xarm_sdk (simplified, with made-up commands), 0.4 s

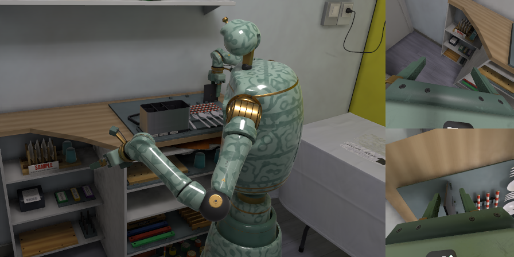R 243 -619 63, 0 3 -100, -60 80 2, 47. L 535 298 93, 71 -41 -57, -49 -87 1, 110. Base. Camera 103 1429 782, 11 -90 -42, -99 -15 7
right.set_servo_cartesian([242.6, -618.9, 63.0, 178.7, 0.6, -143.4])
right.set_gripper_position(359)
left.set_servo_cartesian([534.5, 298.4, 92.7, 179.2, -55.5, -28.9])
left.set_gripper_position(850)
base.move(0.0, 0.0, 0.0)

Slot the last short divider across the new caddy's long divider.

right.set_servo_cartesian([242.6, -618.8, 63.0, 178.7, 0.7, -143.4])
right.set_gripper_position(55)
left.set_servo_cartesian([534.7, 298.5, 92.4, 179.2, -55.5, -28.9])
